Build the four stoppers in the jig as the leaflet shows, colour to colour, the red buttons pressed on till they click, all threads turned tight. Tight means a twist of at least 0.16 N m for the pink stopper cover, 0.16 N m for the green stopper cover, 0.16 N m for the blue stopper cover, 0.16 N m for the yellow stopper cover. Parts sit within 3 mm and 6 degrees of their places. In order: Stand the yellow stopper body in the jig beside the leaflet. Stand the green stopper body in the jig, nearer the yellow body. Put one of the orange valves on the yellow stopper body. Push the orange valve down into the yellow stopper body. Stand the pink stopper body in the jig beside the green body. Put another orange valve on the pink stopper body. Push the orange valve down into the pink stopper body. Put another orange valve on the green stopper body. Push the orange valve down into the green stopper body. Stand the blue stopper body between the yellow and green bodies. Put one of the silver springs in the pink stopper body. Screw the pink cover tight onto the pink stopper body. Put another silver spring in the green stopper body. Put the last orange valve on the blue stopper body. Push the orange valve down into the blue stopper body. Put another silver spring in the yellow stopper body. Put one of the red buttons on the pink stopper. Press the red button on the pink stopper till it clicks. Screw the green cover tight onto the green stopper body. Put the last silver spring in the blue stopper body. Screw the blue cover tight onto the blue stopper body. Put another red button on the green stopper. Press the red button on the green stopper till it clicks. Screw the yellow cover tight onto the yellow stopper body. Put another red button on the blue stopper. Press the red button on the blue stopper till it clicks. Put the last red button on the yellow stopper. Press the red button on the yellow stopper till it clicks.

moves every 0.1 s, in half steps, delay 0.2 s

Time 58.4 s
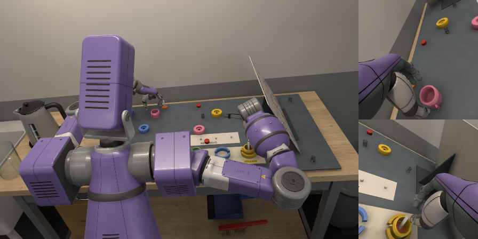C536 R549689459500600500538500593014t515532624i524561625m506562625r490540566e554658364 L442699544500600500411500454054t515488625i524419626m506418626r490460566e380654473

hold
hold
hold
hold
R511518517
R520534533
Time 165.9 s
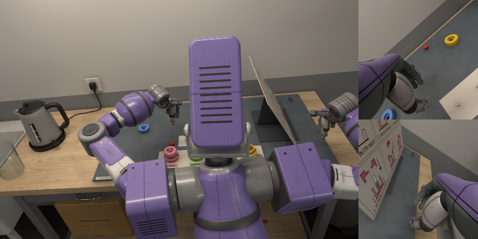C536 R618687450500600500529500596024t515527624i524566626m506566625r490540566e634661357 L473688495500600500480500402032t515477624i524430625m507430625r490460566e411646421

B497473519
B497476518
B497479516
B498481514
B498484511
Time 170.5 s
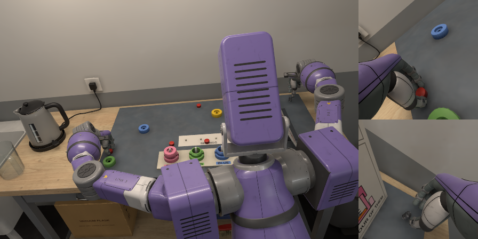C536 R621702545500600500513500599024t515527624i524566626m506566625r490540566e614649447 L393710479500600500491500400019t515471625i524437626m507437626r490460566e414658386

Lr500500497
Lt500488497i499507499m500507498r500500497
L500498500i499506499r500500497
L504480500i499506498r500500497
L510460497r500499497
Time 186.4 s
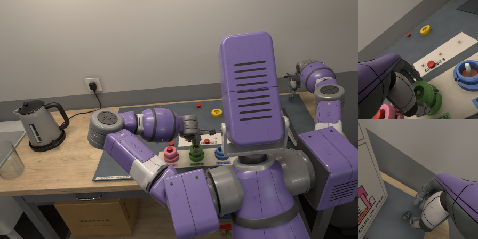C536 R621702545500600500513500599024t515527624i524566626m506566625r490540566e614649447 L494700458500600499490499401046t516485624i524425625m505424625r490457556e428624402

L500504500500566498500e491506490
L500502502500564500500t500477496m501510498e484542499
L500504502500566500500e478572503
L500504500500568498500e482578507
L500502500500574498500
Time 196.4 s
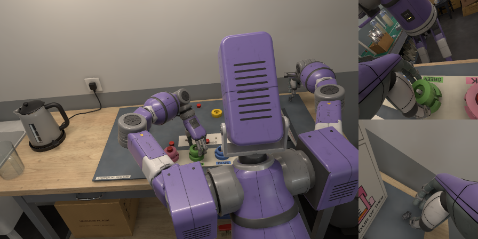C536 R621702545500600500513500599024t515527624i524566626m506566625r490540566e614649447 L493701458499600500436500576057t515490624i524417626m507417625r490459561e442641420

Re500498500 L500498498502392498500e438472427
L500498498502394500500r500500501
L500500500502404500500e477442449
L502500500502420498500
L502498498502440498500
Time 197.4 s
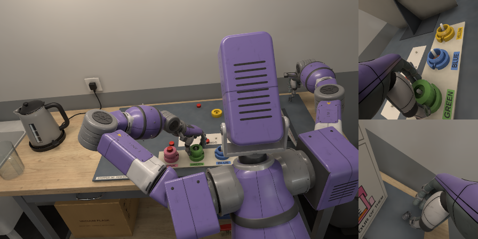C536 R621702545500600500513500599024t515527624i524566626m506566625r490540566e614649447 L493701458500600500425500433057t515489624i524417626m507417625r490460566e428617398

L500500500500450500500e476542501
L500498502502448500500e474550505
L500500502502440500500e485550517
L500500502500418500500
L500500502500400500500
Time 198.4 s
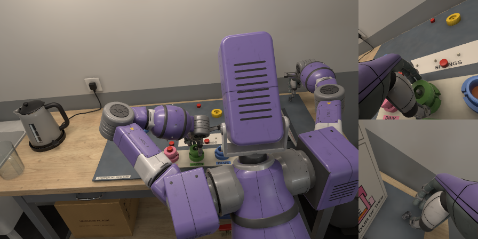C536 R621702545500600500513500599024t515527624i524566626m506566625r490540566e614649447 L493701458501600500549500413057t515489624i524417626m507417625r490460566e439623413

L502502500498390500500
L500500500498388500500e556518531
L500502498498404500500
L500500500500446502500
L500500500
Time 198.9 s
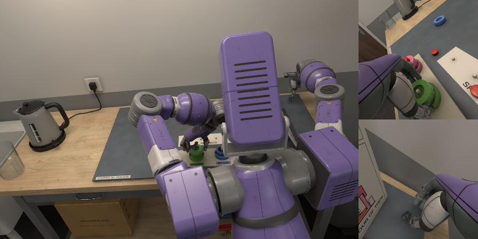C536 R621702545500600500513500599024t515527624i524566626m506566625r490540566e614649447 L493701458501600500600499498057t515489624i524417626m507417625r490460566e459625425

hold
hold
L500500500500504498500t500496500i500504500m500504500
L500500500500514498500t500495500i500505500m500505500
L500500500500550500500t500495500i500505500m500505500
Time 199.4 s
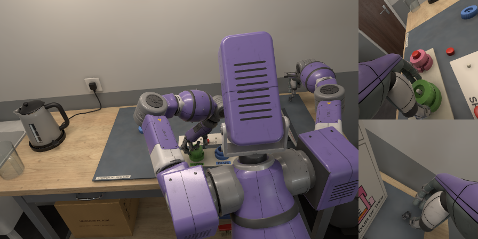C536 R621702545500600500513500599024t515527624i524566626m506566625r490540566e614649447 L493701458500600500598500522057t515489624i524417626m507417625r490460566e461626427

L500502500500588500500t500496500i500501500m500505500
L500502500500606500500t500493499i500503499m500503499r500500499e452474470
L500502500500612500500t501485498i500507499m500507498r500500497
L500500500500608500500t501478496i499511498m499510497e432484455
L500500500500608500500r500500497
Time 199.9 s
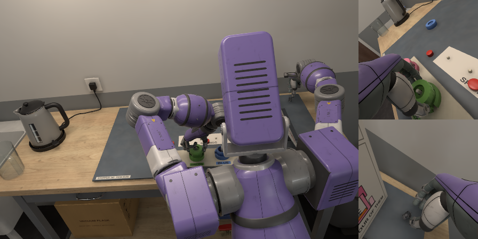C536 R621702545500600500513500599024t515527624i524566626m506566625r490540566e614649447 L493701458500600500597500475049t515486625i524421626m507422626r490460566e454623423

L500500500500610500500t501478496i499512499m500511498r500500497e417504438
L498500500500610500500
L498500500500610500500r500500497e424510428
L498502500500608500500
L500502500500586498500i499511498r500499497
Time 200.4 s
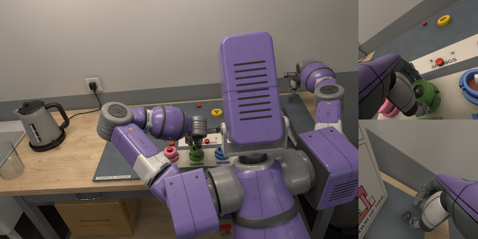C536 R621702545500600500513500599024t515527624i524566626m506566625r490540566e614649447 L494702458500600499528500404046t515484624i524423625m506422625r490460561e434622408

L498500500498566498500e487488475
L498502500498558500500
L500500500500558500500r500499499e496502494
L500500502500558500500e482542499
L498500502500558500500e474568501
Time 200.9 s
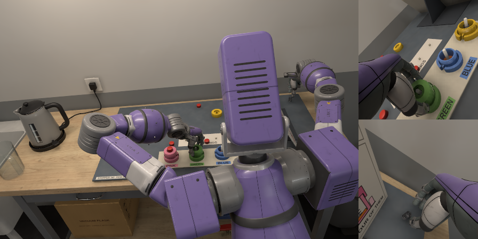C536 R621702545500600500513500599024t515527624i524566626m506566625r490540566e614649447 L493702458499600499444499417046t515484624i524423625m506422625r490459557e426621397

L498500500500558500500r500499499e480576507
L500502500500568500500e487584517
L500502500500586500500e508584534
L500500500500602498500
L500502500500606498500
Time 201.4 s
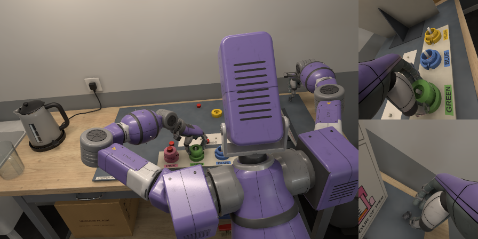C536 R621702545500600500513500599024t515527624i524566626m506566625r490540566e615649447 L493702458499600499408499460046t515484624i524423625m506423625r490457556e421638399

L500502500500612500500e564520573
L502500502500614502500
L502502502500612502500e582498568
L502502500500612502500e583488560
L500500500502612502500
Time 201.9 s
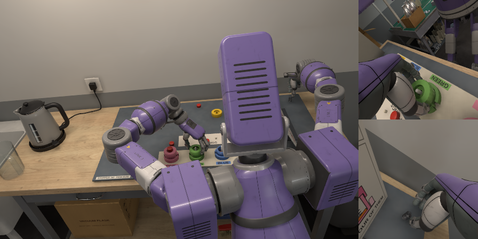C536 R621702545500600500513500599024t515527624i524566626m506566625r490540566e615649447 L493702458500600500417500555046t515484624i524423625m507423625r490457556e434648415

L500500502502608502500e572480540
L500500502502612504500t500486498i499506499m500506499e572454532
L500500500502612504500t500498500i500501500m500501500e563444523
L500500500502594504500t500501500i500499500m500499500e543458512
L498500502500548504500t500501500i500499500m500499500
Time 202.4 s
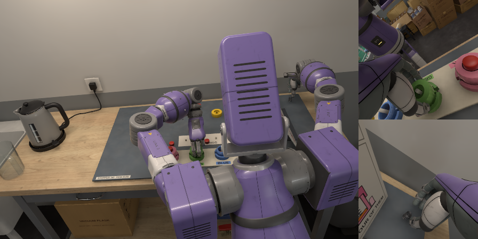C536 R621702545500600500513500599024t515527624i524566626m506566625r490540566e614649447 L493702458501600500504500600046t516484624i524423625m507423625r490457556e454643427

L498500502502498502500t499501500i500498500m500498500
L498500502502450502500t499502500i500498500m500498500e486504495
L498500502500420500500t499504500i500496500m500496500r500501503
L498500500500408500500t499503500i500497500m500497500r500502506e459508484
L498500500500408500500t499501500r500502506
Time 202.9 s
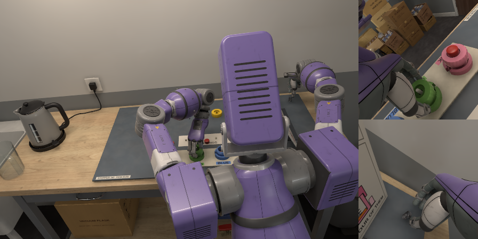C536 R621702545500600500513500599024t515527624i524566626m506566625r490540566e614649447 L494702458500600500529500596052t516487625i524420625m506420626r490457556e458639428

L498500500500410500500r500501506
L500500500500410500500
L500500500500410500500r500500503e436496457
L498500500500420500500
L498498498500458498500
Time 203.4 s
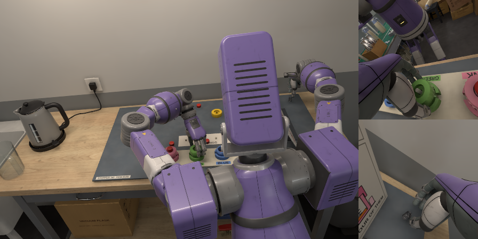C536 R621702545500600500513500599024t515527624i524566626m506566625r490540566e614649447 L493702458500600500446500584057t515489625i524417625m506417626r490460564e444641422

hold
hold
hold
L500500500500504500500t500496500i500504500m500505500
L500502500500508500500t500490500i500510500m500510500
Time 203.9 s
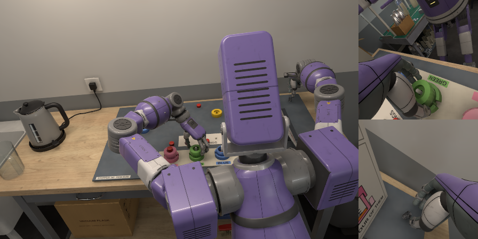C536 R621702545500600500513500599024t515527624i524566626m506566625r490540566e614649447 L493702458500600500420500560057t515489625i524417625m506417626r490460566e436641416

L500504502500520500500t500497500i499501500m500501500
L500504500500532502500t500489498i499504499m500504498r500500499
L500504500500536502500t500478496i499509499m500510497r500500497e527498519
L502502500500536500500t501472493i499513498m500514496
L502500500500538500500i499513498r500500497
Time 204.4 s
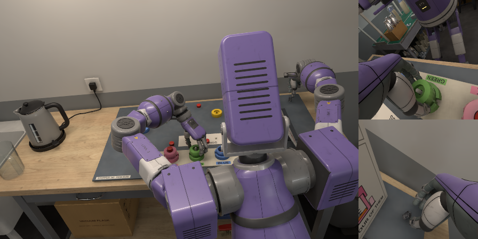C536 R621702545500600500513500599024t515527624i524566626m506566625r490540566e614649447 L493702458500600500429500570049t516485625i523421625m506421625r490460566e439642419

L500500500500538500500t499471493i499516497m500515496r500500497
L500502500500538500500t498472493e527494515
L500502500500538500500t497472493r500500497
L500500500500538502500m500514497
L500500500500536500500r500499497
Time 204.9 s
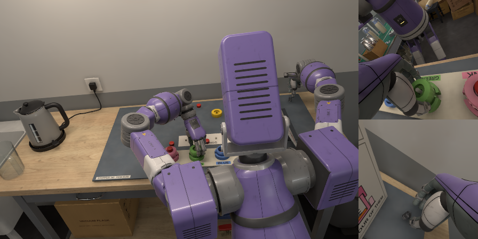C536 R621702545500600500513500599024t515527624i524566626m506566625r490540566e614649447 L493702458500600500457500590046t518483624i523422625m506423625r490460561e447641423

L500502500500528500500
L500502500500518500500t495471493r500499498
L498502500500514502500
L500500500500496500500t492471493r500499499
hold
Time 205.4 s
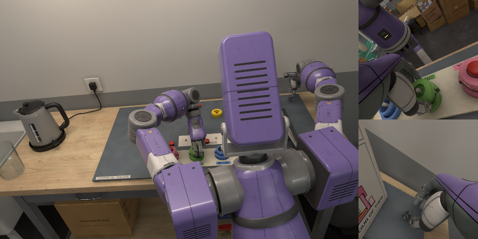C536 R621702545500600500513500599024t515527624i524566626m506566625r490540566e614649447 L494702458500600500482500598045t520483624i523422625m506424625r490458557e451642426

Lt491471492r500499499
hold
hold
R494508500 L500500500500484500500t490475493i501512498m501511497
R488516499 L500500498500468500500t493484497i501508499m501507498
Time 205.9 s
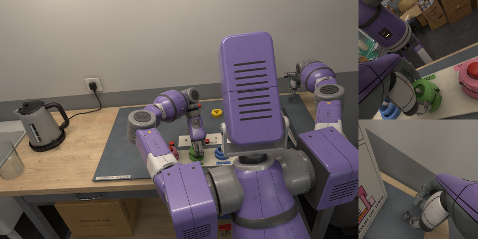C536 R621702545500600500513500599024t515527624i524566626m506566625r490540566e614649447 L494702458500600500479500598045t519483624i523422625m506424625r490457555e451642426

R490526499 L500500498500476500500t498494500i500503500m500503500
R498530500t500503500i500496500m500497500 Lt504500500i498499500m499501500
R500526500t500505500i500494500m500495500 Lt505500500i499498500m499500500
R500516500t500505500i500494500m500495500 Lt503501500i499498500m499499500
R500506500t500505500i500494500m500495500 Lt501501500i500498500m500498500
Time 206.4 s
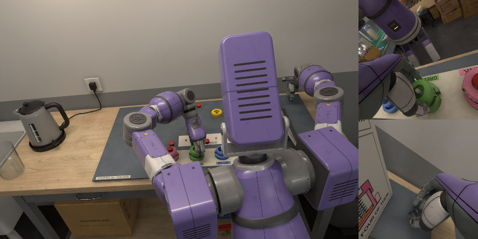C536 R620707545500600500513500599023t515528624i524566626m506566625r490540566e615651447 L493702458500600500464500593049t516486625i524422625m506422626r490457555e448642424

Rt500504500i500494500m500495500 Lt500505500i500495500m500496500r500501502
Rt500504500i500494500m500495500 Lt498504500r500501505
Rt499500500i500495500m500495500 Lt497502500i500499500r500502507
Rt500504499i499497499m500499499 Lr500502506
Rt501506498r500500498 Lr500501505
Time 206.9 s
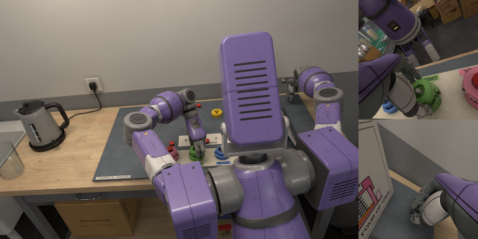C536 R620709545500600500513500599008t515533625i524556626m506558626r490540566e614652447 L494702458500600500464500593058t518490625i523416625m506418626r490458559e448642424

R500498500m500500499r500500497 L500496500t499499500i501500500
R500476500r500500497 L500478500r500500502e502484500
R498450498t501504499m500498499r500500497 L496456500500496500500t499502500i500498500m500497500e498474496
R493428490 L480446495500486500500r500500501e477470481
R487416481500498500500 L459448488500470500500t500502500i500498500e452474466
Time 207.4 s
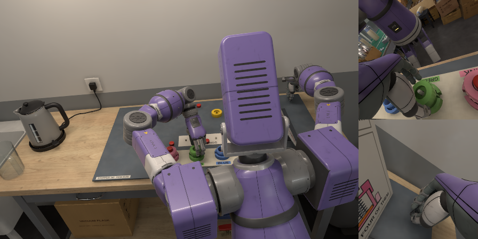C536 R619705545500600500513500599008t515535624i524556626m507558625r490541563e615651447 L493699458500600500464500593057t515489625i524417625m506417626r490460565e448641424

R480402469500496500500 L435464481500452500500e427480446
R472394457500494500500 L419480478500440498500
R461394448500494500500 L411490477500434498500
R455400438498494500500 L407496475498428500500
R448400433498494500500 L409496475500428500500
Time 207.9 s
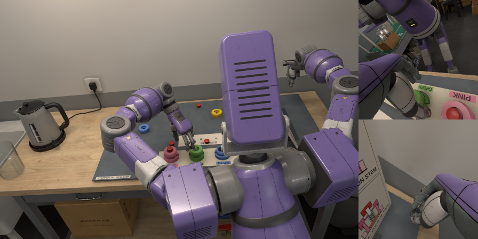C536 R614680537500600501510499599008t515534624i524556626m507558625r490541561e624638440 L478689454501600501431500572062t515491625i524415625m506414626r490460566e433635413

R444406427e524460465 L409500475500428500500e437502399
R438414425498496502500e516460469 L409502475500428500500e449502399
R432420427 L411502477500430500500e459510402
R424426428498498500500 L411502477500430500500
R414432426e492482500 L409504477500428500500
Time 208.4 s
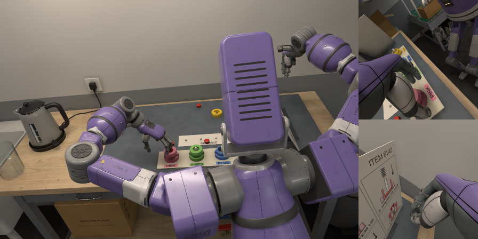C536 R599655518500600501506499600008t515534624i524556626m507558625r490541561e632628430 L453689447500600500401500512062t515491625i524415625m506414626r490460566e414637386

R408442429e483488513 L411506477500430500500
R404452431 L411506477500430500500
R396464429 L409508475498428500500
R392472427498498500500 L411508477500430500500
R390484430e455462514 L409512477500430502500
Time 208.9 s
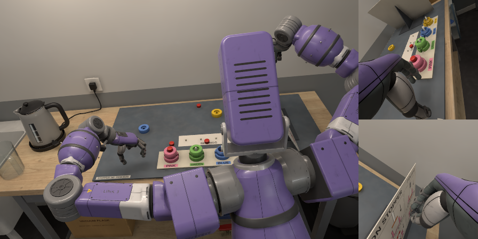C536 R576639499500600501506499600008t515534624i524556626m507558625r490541561e630622430 L428690441501600500415501447062t515491625i524415625m506414626r490460566e407643360

R390496432498496500500e451462515 L411512477500432502500t500498500i500503500m500503500
R390508432e443466519 L419514478500438500500t500496500i500502500m500502500r500500499
R392518433498500502500e437470521 L429516482500446500500t500496500i500502500r500500498
R393530437498502502500e429474522 L445522485500460502500t500498500r500500499
R395540439500504500500e419478522 L465522490500474502500t500502500i500499500m500499500
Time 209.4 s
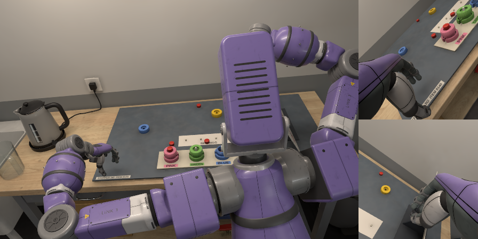C536 R546637479500600500504500600008t515534624i524556626m507558625r490541561e617612434 L405694434501600500463501407057t515489625i524417625m506416626r490460565e408651342

R397552439500506500500t502504499i499496498r500501499e413484523 L482516495500486500500t500504500i500498500m500498500r500500501
R405560443498508500500e411490521
R413574448498508502500e411500521 Lr500500501
R424584456500506502500e417512520 Li500499500
R444590469500504500500e433522519
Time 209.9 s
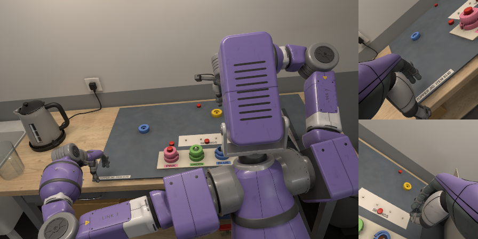C536 R518651463501600500510500600008t515534624i524556625m507558625r490541560e594607440 L398697432501600501480501402061t515491625i524415625m506415626r490460565e409654338

R465586480500504500500
R481574489
R494554494
R500530498
hold
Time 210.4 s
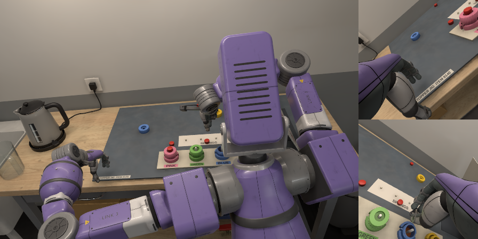C536 R507673456500600500513500599008t515534624i524556625m507558625r490541560e577613446 L398697432500600500480501402062t515492625i524415625m506415626r490460566e409654338

hold
Ri500497499
hold
B500502497
B500506491
R498500500 B500510483
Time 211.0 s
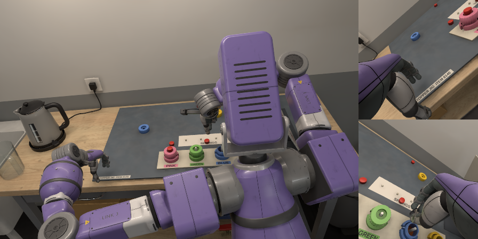C536 R507675456500600500513500599008t516534624i524556625m507558625r490541560e577615447 L398697432500600501479501402062t515492625i524415625m506415626r490460566e409654338

B500515476
B500519471
B500522466
B500526460
B500529454
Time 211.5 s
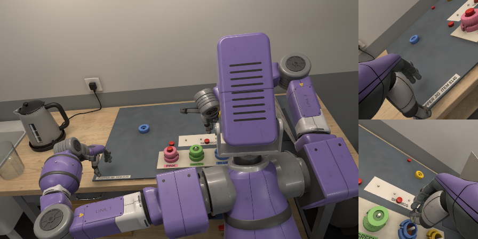C536 R509675456500600500520500598008t516534624i524556625m507558625r490541560e577615442 L398697441500600500473501404062t515492625i524415625m506415626r490460566e403654346

B500531450
B500534447
B500535445
B501536442
B501538439
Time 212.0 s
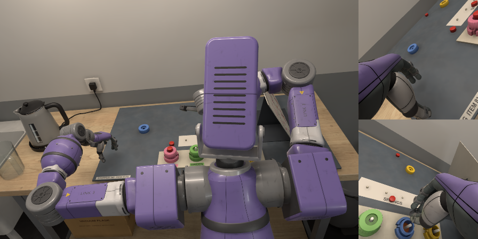C536 R512675457500600500537500593008t516534624i524556625m507558625r490541560e577615431 L401697461500600500456501410062t515492625i524415625m506415626r490460566e388654367

B501538441
L500500500 B501538441
B501536442
B500535443
B500534445
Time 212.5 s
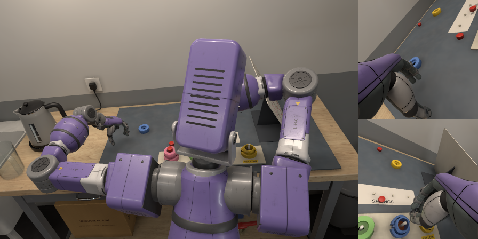C536 R516675457500600500557500582008t516534624i524556625m507558625r490541560e574615417 L408697485501600500437501422062t515492625i524415625m506415626r490460566e375654397

B500532450
B500529455
B500526459
B500523464
B500520469
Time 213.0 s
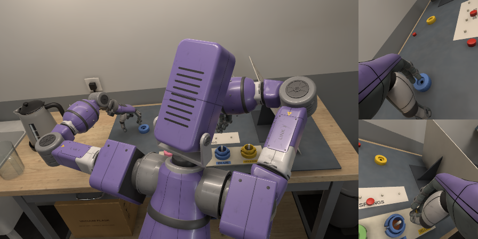C536 R520675456500600500572500569008t516534624i524556625m507558625r490541560e569615405 L420697505501600500423501436062t515492625i524415625m506415626r490460566e370654425

B500516475
B500511481
B500507489
B500503495
hold
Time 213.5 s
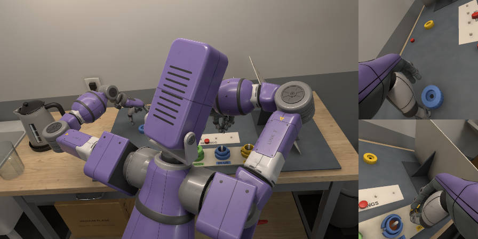C536 R522675455500600500579500561008t516534624i524556625m507558625r490541560e565615399 L428697515501600500416501445062t515492625i524415625m506415626r490460566e370654441

hold
R500516500 L500520498
R500534500 L496538496500498502500
R500548500 L496530496
R500552502
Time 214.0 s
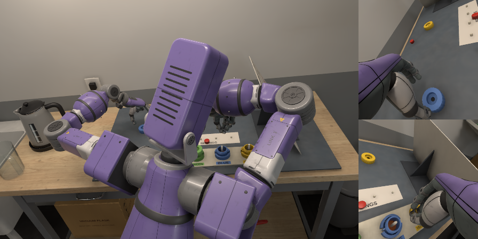C536 R522676455500600500580500560008t516534624i524556625m507558625r490541560e565615399 L429699516501600500416501446062t515492625i524415625m506415626r490460566e370654442

R500548500
R500536500
R500520500
hold
hold
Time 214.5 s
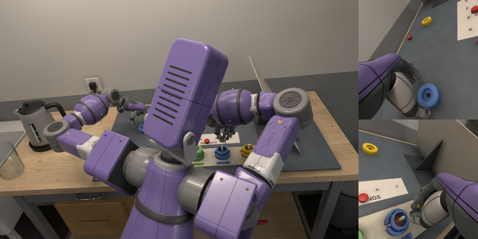C536 R522689455500600500580500560008t516534624i524556625m507558625r490541560e565622403 L429703515500600500416500445062t515492625i524415625m506415626r490460566e369654441

hold
R496506502
R492512504
R490516507e489502511
R492514506
R496510504
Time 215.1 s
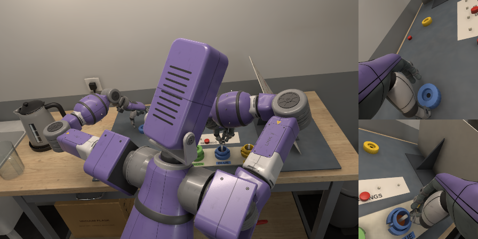C536 R522691455500600500580500560008t516534624i524556625m507558625r490541560e565623404 L429702515500600500416500445062t515492625i524415625m506415626r490460566e369654441

R498512500
R500514500
R500518500
R500520500t501505498i499498499m500499500
R500520500
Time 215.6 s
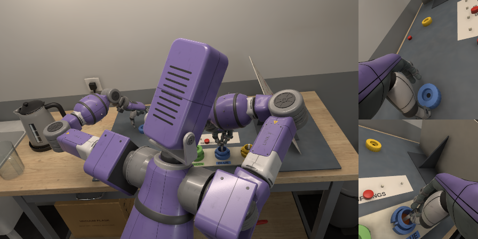C536 R520694456500600500580500560008t516534624i524556625m507558625r490541560e563624406 L429702515500600500416500445062t515492625i524415625m506415626r490460566e369654441

R500520500
R500518500
R500512500
R500504500
hold
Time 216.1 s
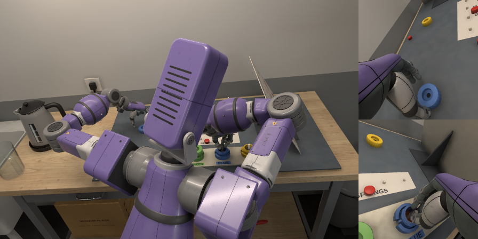C536 R520699456500600500580500560008t516535624i524557625m507558625r490541560e563628407 L429702515500600500416500445062t515492625i524415625m506415626r490460566e369654441

hold
Rt500502500i500498500m500499500 L504508496
Rt500500501i500499500m500499500 L506518494
Rt500499500i500501500m500501500 L504528496
Rt500499500i500502500m500502500 L502532498t500498500i500503500m500503500
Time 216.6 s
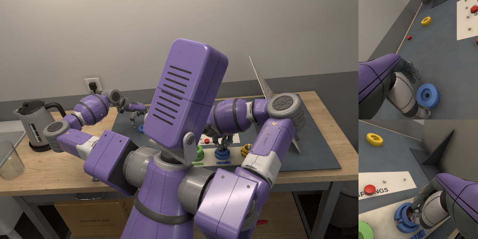C536 R520700456500600500580500560008t515534624i524557626m507558626r490541560e563628407 L429704515500600500416500445062t515492625i524415625m506415626r490460566e369654441

Rt500498499i500503500m500503500 L500528498t500492500i500508500m500509500
Rt500497500i500503500m500503500 L500516500t500489500i500511500m500512500
Rt500496500i500507500m500506500r500499502 L500506500t500499500i500501500m500501500
Rr500499504 Lt500493499i500502500m500502499r500500499
Rr500499504 L500502500t501485498i499505499m500505498r500500497
